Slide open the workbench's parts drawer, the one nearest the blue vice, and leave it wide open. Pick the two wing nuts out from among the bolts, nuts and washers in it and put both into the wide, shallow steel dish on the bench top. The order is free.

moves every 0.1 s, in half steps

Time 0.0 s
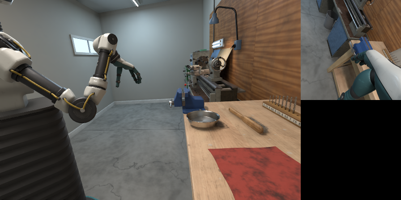C515 R471526442500600500582500557096t515488623i521606624m504606625r487607622l472604602e433539382

R496496501
Rt507504501i500503499m500501500
Rt537527501i501509496m500509499r500504499
Rt557557487i503525486m500522495r499513495l497504497
Rt549581466i505530479m500538483r497528485l494509493
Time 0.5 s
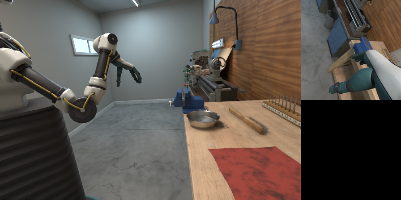C515 R471526442500600500582500557088t553514623i522616620m504617624r487612620l471605602e433539382

Rt509586453i504527478m500534480r496530480l490516486
Rt485559465i503515485m501521484l491516485
Rt479529484i501505494m501508492r498509492l495507493
Rt489508497i500499500m500502498l498503497
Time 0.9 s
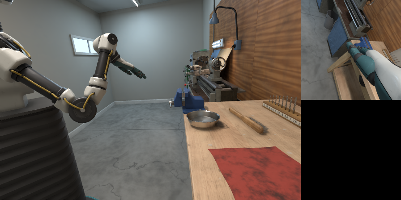C515 R471526442500600500582500557031t563599577i526639602m505652604r483642600l462619590e434539382

Ri499483509m500489508r500496504l499502497
Rt502498501i498461509m500464517r502476513l501492505
Rt503497503i498450499m500446510r503453513l504471510
Rt504496502i498464492m500449498r503450502l506456504
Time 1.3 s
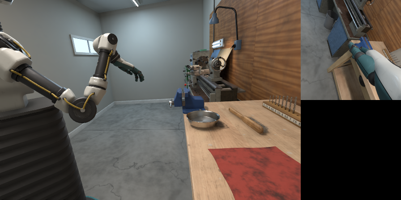C515 R471526442500600500582500557000t561599578i524597613m504615619r485616614l463606598e434539382

Rt504497501r502465494l505464495
Rt504497501i500495497
Rt501499501m500496498r500493496
Ri500499499l501497497
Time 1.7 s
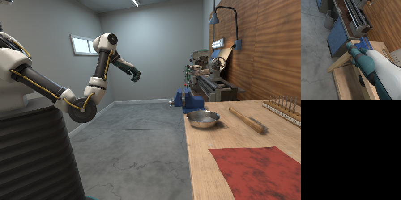C515 R471526442500600500582500557000t566596580i523581605m504585612r487580607l468571593e434539382

R505504509506500498500t501499500
R516514522517502494500t500499500
R528526535531504491500t499500500
R534534547543506489500
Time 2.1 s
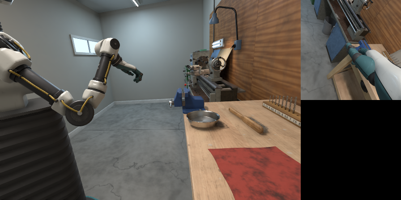C515 R474528445503600508583493556000t565595580i523580605m504584611r487579606l469568591e431542378

R534534547551508488500
R530530540553510489500
R524524530554510491500
R518518519554508491500
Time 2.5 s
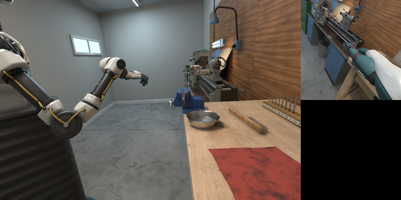C515 R482536456513588546584466542000t564596580i523580605m504584611r487579606l469568591e422549368

R514516508555508493500
R508512499554510495500
R505508490550510497500
R501504485543508495500
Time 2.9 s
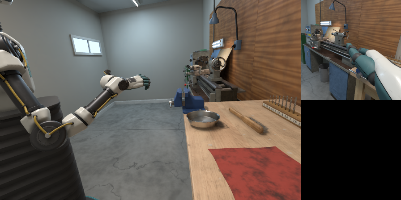C515 R485538457520564574584450520000t564596580i523580605m504584611r487579606l469568591e413552357

R498500484535506496500
R499498485525506497500
R499498492515504499500
hold
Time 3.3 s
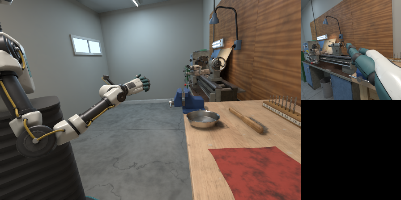C515 R485538454524549584584446507000t564596580i523580605m504584611r487579606l469568591e408553351

hold
hold
R498496501
hold
R498492501504500500500
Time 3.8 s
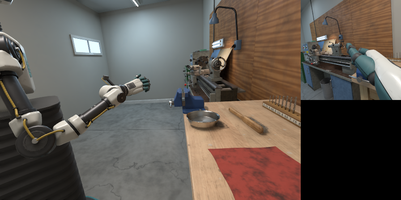C515 R485538454525547585584445506000t564596580i523580605m504584611r487579606l469568591e408553351

R500484504513500501500
R504474505522500502500
R509462501534502505500
R514454493543504506500
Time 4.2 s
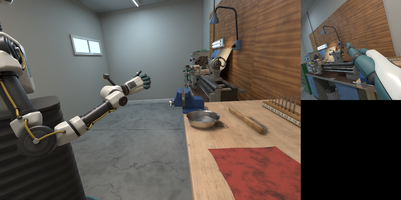C515 R487531454524530592585448495000t564596580i523580605m504584611r487579606l469568591e407553353

R523448481552508508500
R533448469559512510500
R541452455562518511500
R546462440560524512500
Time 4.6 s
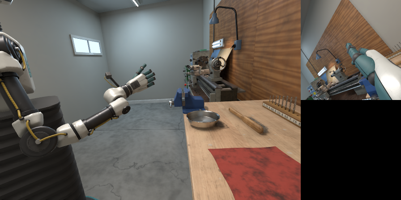C515 R494521448531497595587459470000t564596580i523580605m504584611r487579606l469568591e406555356

R549476431556526513500
R547490430550528514500
R540500434543528512500
R532506443534524511500
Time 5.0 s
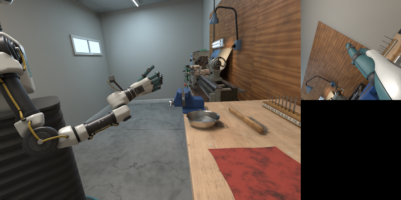C515 R506517431552465578580486441000t564596580i523580605m504584611r487579606l469568591e404556360

R523506458524518508500
R510504475515510505500
R501500491
hold
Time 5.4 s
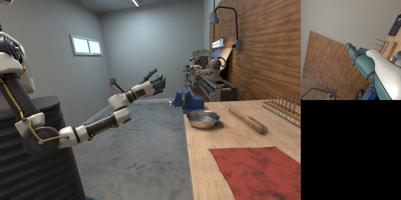C515 R508519425558460571576494435000t564596580i523580605m504584611r487579606l469568591e403557361

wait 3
R497496503
R497494503
hold
hold
R496496501
hold
